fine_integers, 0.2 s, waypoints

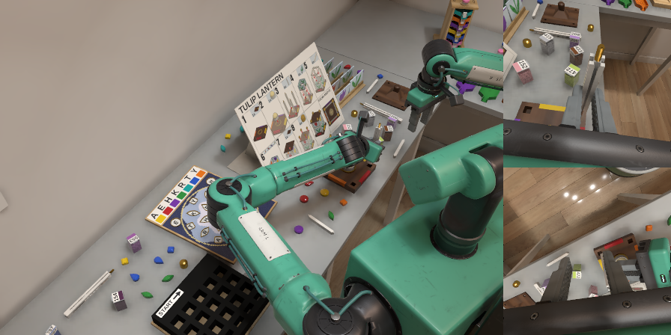R 403 -390 263, -1 0 -100, 0 100 0, 41. L 501 -349 139, 21 -84 -51, -97 -24 -1, 13. Base. Camera -142 580 1176, 55 -41 -73, -60 -80 -1
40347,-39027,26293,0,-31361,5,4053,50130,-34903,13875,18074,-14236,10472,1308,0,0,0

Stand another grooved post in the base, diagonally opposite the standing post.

40343,-38982,26309,1,-31361,-2,4052,50530,-35890,13056,18109,-14195,10497,9,0,-20,-3
